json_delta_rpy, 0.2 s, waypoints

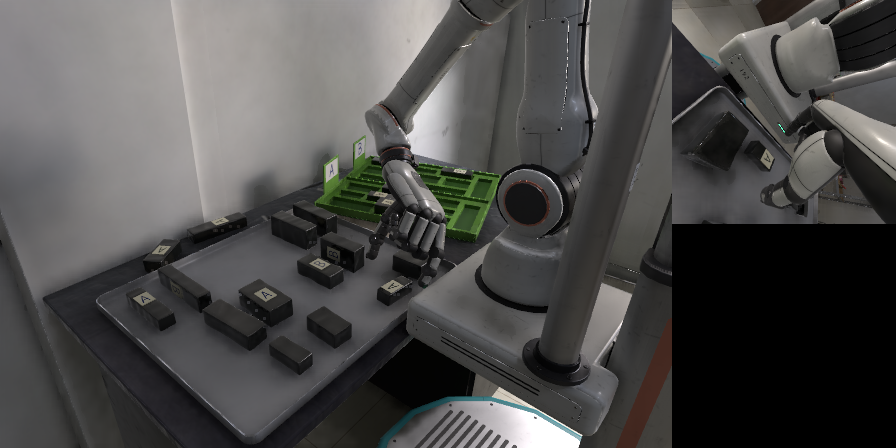R 268 98 79, 3 48 -88, -100 4 0, 75, tips 22 1 177, 21 132 178, 9 62 105, -14 57 94, -30 55 85. Camera -193 732 573, 62 -63 -46, -71 -70 0

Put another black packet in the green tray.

{"arm": {"position": {"x": -1.1, "y": 2.6, "z": -3.1}, "rotation": {"roll": 0.8, "pitch": 0.1, "yaw": -0.1}, "thumb": {"thumb_x": 0.0, "thumb_y": 0.1, "thumb_z": 0.0}, "index": {"index_x": 0.0, "index_y": 0.7, "index_z": 0.0}, "middle": {"middle_x": 0.0, "middle_y": -0.2, "middle_z": -0.3}, "ring": {"ring_x": -0.1, "ring_y": 0.5, "ring_z": -0.6}, "little": {"little_x": 0.5, "little_y": -0.1, "little_z": 0.0}}}
